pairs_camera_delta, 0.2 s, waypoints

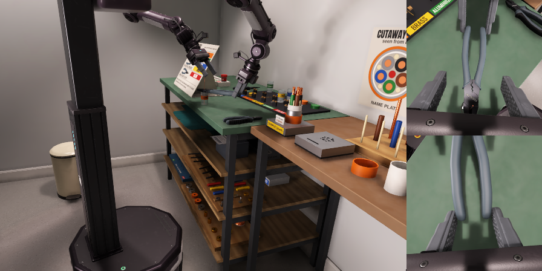R 153 -187 1259, -38 76 52, 51 -29 81, 44. L 29 -290 1299, 56 83 -6, -52 29 -80, 70. Base. Camera 1187, 2 -94 -35

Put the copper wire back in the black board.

R: position x=+0 y=-1 z=+0 rotation rx=+0.1 ry=+0.0 rz=+0.0 grip=-4 | L: position x=-14 y=+0 z=+8 rotation rx=-4.7 ry=+2.6 rz=-7.3
